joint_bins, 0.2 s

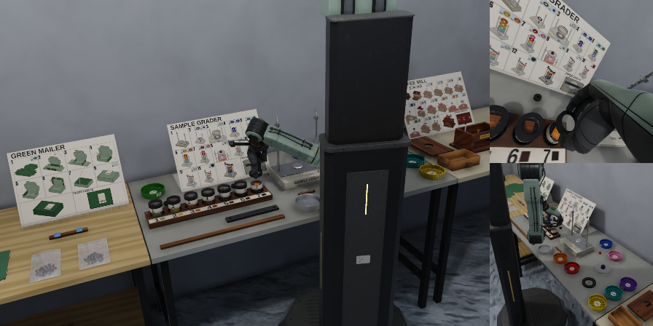R joints -76 -6 121 -39 -105 68, 282 320 114, 1 0 -100, 100 -10 1, 47, tips 20 22 148, 31 88 150, 8 87 150, -14 51 68. Torso joints 667. Base. Camera -1434 398 957, 91 -2 -42, -5 -100 -6

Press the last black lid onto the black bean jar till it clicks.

124 127 127 127 127 133 71 128 128 128 128 128 128 128 128 128 128 128 128 128 128 128 128
